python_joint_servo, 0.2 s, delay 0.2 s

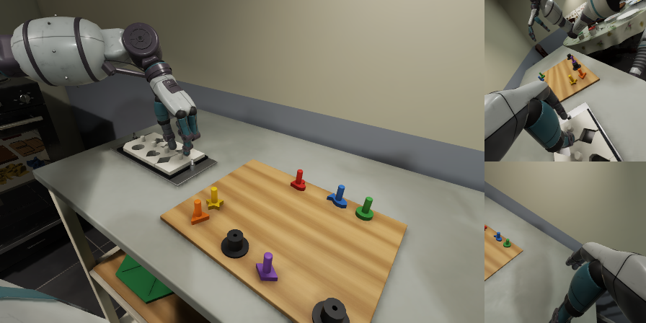R joints 10 66 83 126 80 -114 25, 383 -622 231, 1 0 -100, 94 -34 0, 119, tips 21 -14 152, 30 130 154, 6 130 155. L joints 129 40 -88 98 125 -71 -56, 684 31 61, -3 -3 -100, 34 94 -4, 18, tips 22 -30 154, 23 -82 155, 8 -54 92. Torso joints 279. Camera 175 -281 362, 83 24 -51, 29 -96 3
right.servo_j([0.170, 1.158, 1.455, 2.199, 1.394, -1.992, 0.436])
right.gripper.move(0.119)
right.move_thumb(0.021, -0.014, 0.152)
right.move_index(0.030, 0.130, 0.154)
right.move_middle(0.006, 0.130, 0.155)
left.servo_j([2.254, 0.706, -1.533, 1.718, 2.186, -1.232, -0.976])
left.gripper.move(0.018)
left.move_thumb(0.022, -0.030, 0.154)
left.move_index(0.023, -0.082, 0.155)
left.move_middle(0.008, -0.054, 0.092)
torso.move(0.279)

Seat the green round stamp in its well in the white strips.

right.servo_j([0.173, 1.164, 1.461, 2.195, 1.398, -1.996, 0.437])
left.servo_j([2.346, 0.635, -1.569, 1.772, 2.119, -1.085, -0.694])
left.gripper.move(0.013)
left.move_thumb(0.022, -0.035, 0.154)
torso.move(0.275)
